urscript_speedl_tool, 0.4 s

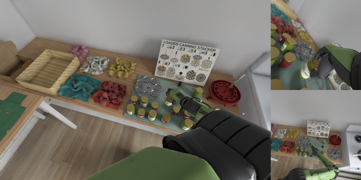R 232 713 396, 0 95 30, -42 -28 86, 45, tips 15 16 124, 24 77 126, 7 77 125, -10 43 56. Base. Head -25 57. Camera 853, 0 84 54, 100 0 0

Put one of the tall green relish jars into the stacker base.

speedl(in_tool([-0.205, -0.051, 0.015, -0.09, 0.00, -0.26]), a=5)
rq_move(174)
set_thumb([0.000, 0.000, 0.000])
set_index([0.000, 0.000, 0.000])
set_middle([0.000, 0.000, 0.000])
set_ring([0.000, 0.000, 0.000])
set_base([0.000, 0.000, 0.000])
set_head([0.00, 0.00])
